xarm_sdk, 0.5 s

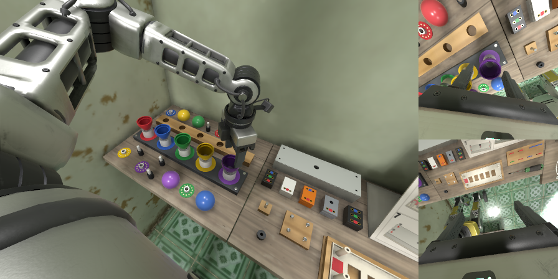R 265 -305 1211, 0 0 -100, 0 -100 0, 110. L 403 155 941, 0 0 -100, -67 -75 0, 64. Base. Head 33 46. Camera 107 44 1315, 58 38 -72, 55 -84 0
right.set_servo_cartesian([264.5, -305.2, 1211.4, 180.0, -0.1, 0.0])
right.set_gripper_position(850)
left.set_servo_cartesian([402.8, 154.9, 941.4, 179.9, -0.1, -41.8])
left.set_gripper_position(495)
base.move(0.0, 0.0, 0.0)
head.move(33.1, 45.7)

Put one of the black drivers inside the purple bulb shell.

right.set_servo_cartesian([264.8, -305.2, 1211.3, 180.0, 0.0, 0.0])
left.set_servo_cartesian([499.9, 147.5, 927.2, 179.8, 0.1, -25.7])
left.set_gripper_position(162)
head.move(33.0, 45.7)
